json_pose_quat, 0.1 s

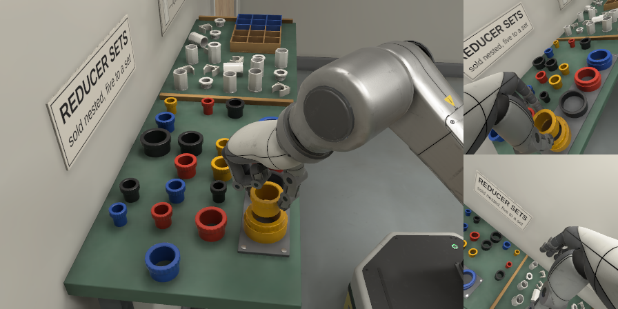R 558 -45 314, 0 0 -100, 100 0 0, 104, tips 9 -10 133, 25 112 135, 7 113 135, -11 113 131. L 594 312 79, -8 -11 -99, -81 58 0, 25, tips 14 -22 134, 17 -78 135, 7 -49 68, -11 -46 60. Camera 631 741 469, 2 -79 -61, -100 -2 0
{"right": {"position": [0.558, -0.045, 0.314], "rotation": [0.001, -0.707, -0.707, 0.002], "gripper": 0.104, "thumb": [0.009, -0.010, 0.133], "index": [0.025, 0.112, 0.135], "middle": [0.007, 0.113, 0.135], "ring": [-0.011, 0.113, 0.131]}, "left": {"position": [0.594, 0.312, 0.079], "rotation": [0.062, 0.457, -0.887, 0.032], "gripper": 0.025, "thumb": [0.014, -0.022, 0.134], "index": [0.017, -0.078, 0.135], "middle": [0.007, -0.049, 0.068], "ring": [-0.011, -0.046, 0.060]}}

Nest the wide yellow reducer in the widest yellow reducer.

{"right": {"position": [0.558, -0.044, 0.314], "rotation": [0.000, -0.707, -0.707, 0.001]}, "left": {"position": [0.594, 0.312, 0.076], "rotation": [0.062, 0.465, -0.883, 0.033], "gripper": 0.010, "thumb": [0.016, -0.048, 0.127], "index": [0.020, -0.052, 0.128]}}
